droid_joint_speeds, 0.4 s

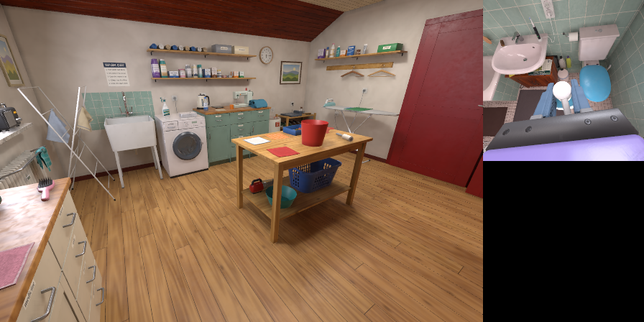R joints -7 1 4 30 108 -13 93, 550 -97 490, 59 -45 -67, -59 -81 1, 30. Torso joints 183. Base. Camera -358 -1039 553, -90 -23 -38, -25 97 -1

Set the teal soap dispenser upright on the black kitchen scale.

[0.00, 0.00, 0.00, 0.00, 0.00, 0.00, 0.00, 0.84, 0.000, -0.074, -0.012, 0.042]
